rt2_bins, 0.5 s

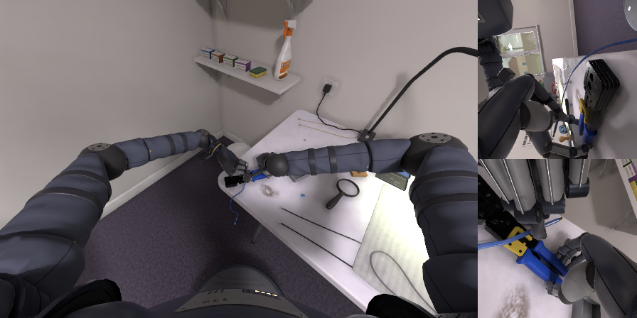R 538 -95 759, 11 -23 -97, 93 38 1, 38, tips 14 24 124, 21 77 125, 4 78 125, -13 73 121, -28 75 110. L 503 -15 803, 12 -84 -53, 96 23 -15, 0, tips 9 -53 119, 19 -38 120, 6 -46 62, -10 -43 56, -22 -42 51. Base. Head 2 50. Camera 126 4 1324, 65 3 -76, 4 -100 0

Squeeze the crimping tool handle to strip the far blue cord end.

0 128 128 133 168 144 130 193 128 128 128 128 128 128 128 128 128 128 128 128 128 128 128 128 128 128 128 128 128 255 128 128 128 128 128 128 128 128 128 128 128 128 128 128 128 128 128 128 128 128
